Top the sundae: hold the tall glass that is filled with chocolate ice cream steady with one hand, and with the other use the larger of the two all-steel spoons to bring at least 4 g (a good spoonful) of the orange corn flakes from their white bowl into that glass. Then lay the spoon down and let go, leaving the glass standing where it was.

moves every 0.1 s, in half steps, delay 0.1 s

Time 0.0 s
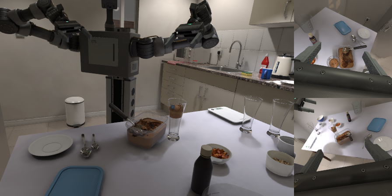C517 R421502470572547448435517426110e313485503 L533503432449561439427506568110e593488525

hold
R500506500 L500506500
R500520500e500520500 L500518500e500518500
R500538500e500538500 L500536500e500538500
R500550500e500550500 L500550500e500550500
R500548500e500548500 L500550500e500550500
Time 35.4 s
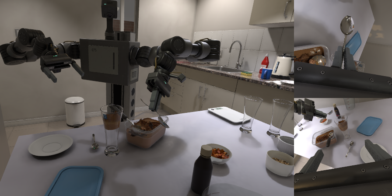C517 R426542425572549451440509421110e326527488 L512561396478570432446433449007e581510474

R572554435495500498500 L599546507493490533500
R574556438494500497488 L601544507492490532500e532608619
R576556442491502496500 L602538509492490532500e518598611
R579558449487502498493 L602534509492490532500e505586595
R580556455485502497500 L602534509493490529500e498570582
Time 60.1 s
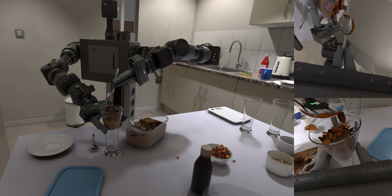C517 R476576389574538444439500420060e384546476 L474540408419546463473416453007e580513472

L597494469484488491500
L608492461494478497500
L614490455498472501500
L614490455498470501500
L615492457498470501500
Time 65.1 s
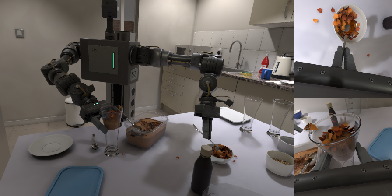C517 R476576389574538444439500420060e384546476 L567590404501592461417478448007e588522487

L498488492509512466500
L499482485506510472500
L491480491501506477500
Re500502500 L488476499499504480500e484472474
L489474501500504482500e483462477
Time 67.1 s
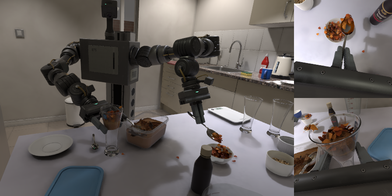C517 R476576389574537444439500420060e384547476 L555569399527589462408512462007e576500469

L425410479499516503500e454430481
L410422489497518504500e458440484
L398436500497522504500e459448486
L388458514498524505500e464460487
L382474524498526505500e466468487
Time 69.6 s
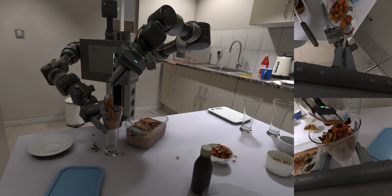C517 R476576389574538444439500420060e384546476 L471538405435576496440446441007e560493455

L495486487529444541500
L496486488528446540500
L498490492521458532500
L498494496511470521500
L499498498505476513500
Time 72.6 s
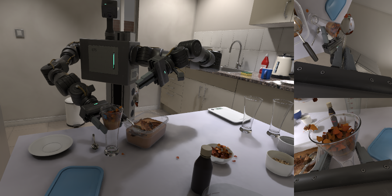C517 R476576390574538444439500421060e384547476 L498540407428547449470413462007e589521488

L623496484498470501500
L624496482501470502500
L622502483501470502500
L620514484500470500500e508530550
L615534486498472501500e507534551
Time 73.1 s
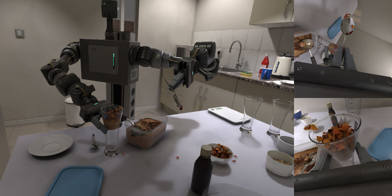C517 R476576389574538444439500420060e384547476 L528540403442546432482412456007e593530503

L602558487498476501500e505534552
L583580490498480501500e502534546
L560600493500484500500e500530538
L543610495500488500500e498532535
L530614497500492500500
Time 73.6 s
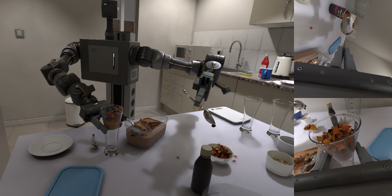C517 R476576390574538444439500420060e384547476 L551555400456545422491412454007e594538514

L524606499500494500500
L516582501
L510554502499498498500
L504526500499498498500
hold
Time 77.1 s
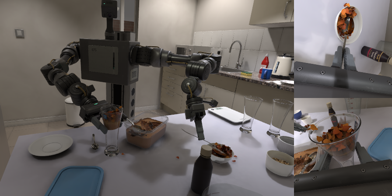C517 R476576390574538444439500420060e384547476 L559588398514581443482446418007e587522485

L513498495531514481500
L506502499531514481500
L486506507531514481500e459474440
L493506504530512480500e453468437
L510504490530512480500e449462439
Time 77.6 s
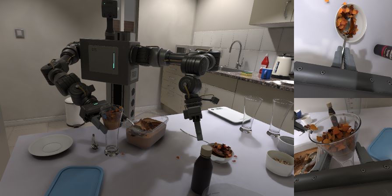C517 R476576389574538444439500421060e384546476 L558589400522591464466472410007e579517471

L507500492530512480500e446462440
L488492499529512478500e435450437
L481476499525512475500e424434438
L490462490520510474500e421430445
L496462488513506477500e436446461
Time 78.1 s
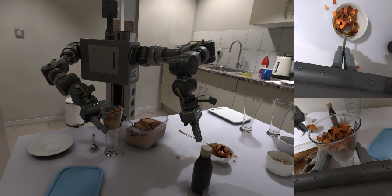C517 R477576389574538444439500421060e384547476 L557588398535592484454502411007e565506455

L498474492508504485500e455466474
L501488497504502491500
hold
hold
hold
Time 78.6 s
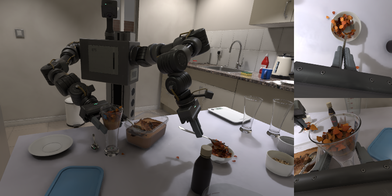C517 R476576389574538444439500421060e384547476 L557583396546588489452514413007e555498449

hold
hold
hold
hold
L492486498500502500500
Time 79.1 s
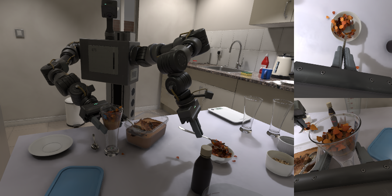C517 R476576389574538444439500421060e384547476 L557583396546588489452514413007e555498449

L482470491498506501500e489474501
L465442485498512501500e481456503
L453420480498518501500e473442505
L444404475499522503500e468432508
L439400474499524503500e464430510
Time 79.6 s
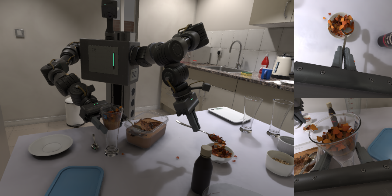C517 R476576389574538444439500420060e384547476 L551574394544588485446512417007e552491450

L431402478499528503500e465434512
L425410486496532502500e472442515
L413424499496538502500e481448519
L404438510496544505500e482446525
L395460524496548505500e490454528
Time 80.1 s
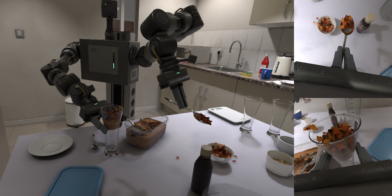C517 R476576389574537444439500420060e384547476 L534551389537589473426510433007e545476453

L393476534497550506500e499468523
L394494543498552505500e506484515
L396502546498552505500e506490511
L396508551497552506500e505502502
L396508551497550506500e501504497
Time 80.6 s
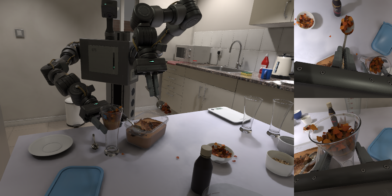C517 R476576389574538444439500420060e384547476 L508546397519589458405505469007e543468458

L394510552497550506500
L397508553498548505500
L405502543507540512500
L418496532518528522500
L445486511537506530500
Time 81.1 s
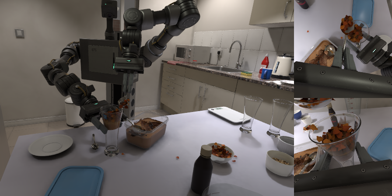C517 R476576390574538444439500420060e384547476 L483548409496589454400500509007e542468457

L469478494549488537500e522524495
L480472483557476540500e519526492
L484470483557472540500e514530488
L484474486551468541500e518538488
L486476487543460543500
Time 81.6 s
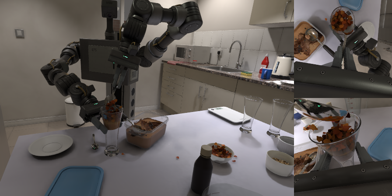C517 R476576390574538444439500421060e384547476 L474543408470595489405469495007e545474455

L490484490536452542500
L493486490531448542500
L493488490529446541500
L494488489528446540500
L494488489529444541500
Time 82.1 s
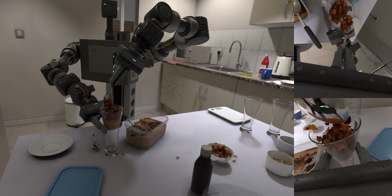C517 R476576389574538444439500420060e384547476 L472539405440580498432447449007e557488455

L493486488529444541500
L495486487529446541500
L497486486528448540500e544546531
L497490490520458530500
L498494496510468519500
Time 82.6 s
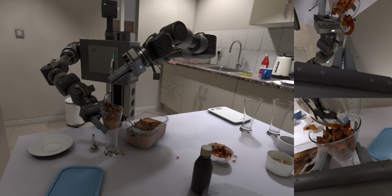C517 R476576389574538444439500420060e384547476 L471536402420558481483449415007e570503461

L498498501505476513500
L500500500504480512500
L500500500503482510500
L500500500503482510500
L498498501502486508500
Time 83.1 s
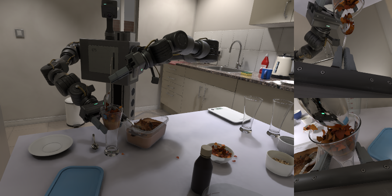C517 R476576389574538444439500420060e384547476 L470535401419549467509454412007e574507465

L500500500503490505500
hold
L498500501500498500500
hold
hold
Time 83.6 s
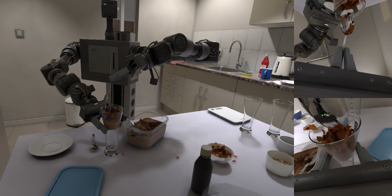C517 R476576389574538444439500420060e384547476 L470535401420546461517456412007e575509467

hold
hold
L502500504492504498500
L502502508482510491500
L506508515467520484500
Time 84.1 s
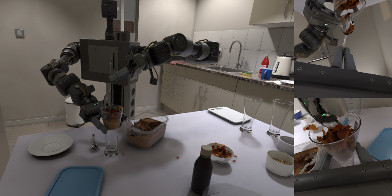C517 R476576389574538444439500420060e384547476 L470535401420546461516454412007e576509467

L507512521454530477500
L510514527446536474500
L511514528442538472500
L511516528441538470500
L515516524444534471500
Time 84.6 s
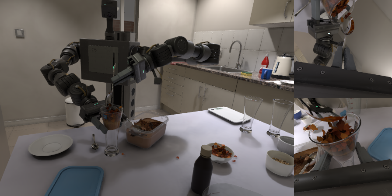C517 R476576389574538444439500420060e384547476 L472538406419546463486425435007e578511470

L547510511457514478500
L582502497472492485500
L611498487486472494500
L622496478495462498500
L626496476497458499500
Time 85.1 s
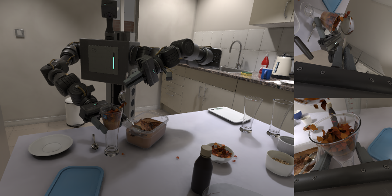C517 R476576389574538444439500420060e384547476 L487540408426547453468413463007e585517481

Re500500500 L626496474500458500500e526544566
L626502476498458501500e520546559
L626512476498456501500e517546557
L622532478500458500500e514542556
L616548479500460500500e511540555
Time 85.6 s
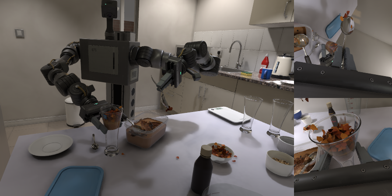C517 R476576389574538444439500420060e384547476 L517541402446546429483412456007e591528497

L603566481498464501500e510538558
L592582485498468501500e506538554
L580592489498472501500e503536548
L571598489498476501500e499536541
L565600490500478500500e499530532
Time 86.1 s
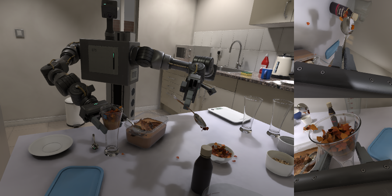C517 R476576389574538444439500420060e384547476 L542558398469545417497412453007e593538510

L559594491500480500500e497528524
L546574496500486500500
L529548498498490501500
L513522500
hold
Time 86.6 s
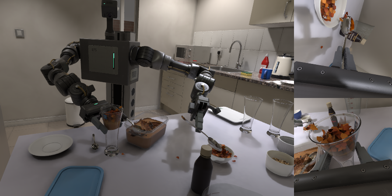C517 R476576389574538444439500420060e384546476 L555578396481545413505412454007e593544515

L500498500
hold
hold
hold
hold
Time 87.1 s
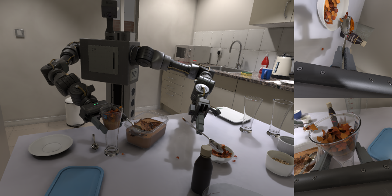C517 R476576389574538444439500420060e384547476 L556579396481545412505411454007e593544515

L503498505500506500500
L507500512500516500500
L514504522500530500500
L519510526498538501500
L517524523496530502500e499508516
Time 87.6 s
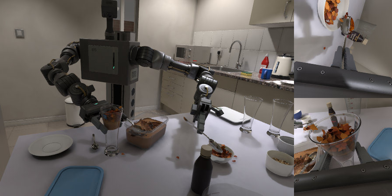C517 R476576389574538444439500420060e384547476 L557579398473545415500412453007e593544518

L509536513497514504500e496520509
L511538508e497516506
L519532510e498510508
L530520518502502495500
L536508521506504490500
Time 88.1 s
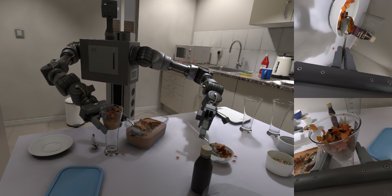C517 R476576389574538444439500420060e384547476 L561587401461543419496411455007e592546520

L532500517507506487500
L522498511506506490500
L510498506
L504498503501500497500
hold
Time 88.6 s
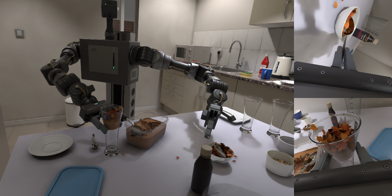C517 R476576389574538444439500420060e384547476 L567588405461549422488413452007e593542522

hold
hold
hold
hold
hold
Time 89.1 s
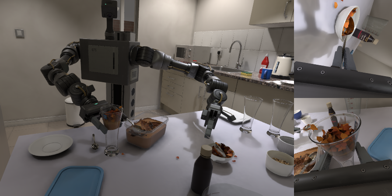C517 R476576389574538444439500420060e384547476 L567588405461549422487413452007e593542522

hold
hold
hold
hold
hold
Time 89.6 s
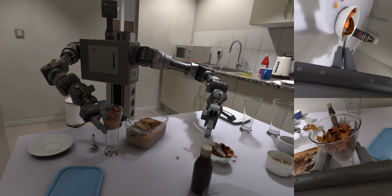C517 R476576389574538444439500420060e384547476 L567588405461549422487413452007e593542522

hold
hold
hold
hold
hold
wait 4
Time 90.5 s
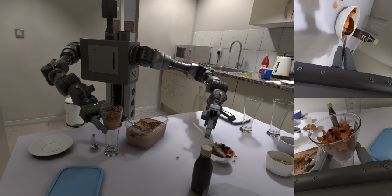C517 R476576389574538444439500420060e384547476 L567588405461549422487413452007e593542522

hold
hold
hold
hold
hold
